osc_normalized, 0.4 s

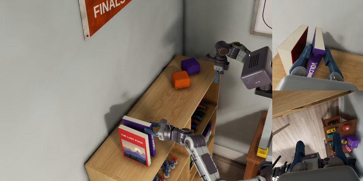R 417 -230 198, 0 0 -100, 0 -100 0, 72. L 576 269 201, 99 0 -13, 0 -100 0, 25. Base. Camera 70 1048 1189, 45 -63 -63, -85 -51 -10

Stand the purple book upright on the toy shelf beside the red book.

[0.000, 0.000, 0.000, 0.000, 0.000, 0.000, -1.00, -0.047, 0.001, -0.026, 0.000, 0.000, 0.000, 0.99, 0.000, 0.000, 0.000]
